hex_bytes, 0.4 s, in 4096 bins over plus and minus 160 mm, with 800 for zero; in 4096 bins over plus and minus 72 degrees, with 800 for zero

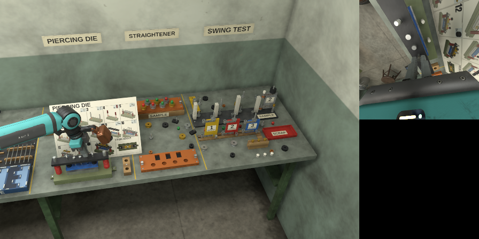R -400 1157 1042, 17 98 1, -3 0 100, 11. Base. Camera 1300, 2 67 75, 100 -3 0

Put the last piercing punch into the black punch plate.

819801875800800800FFF800800800
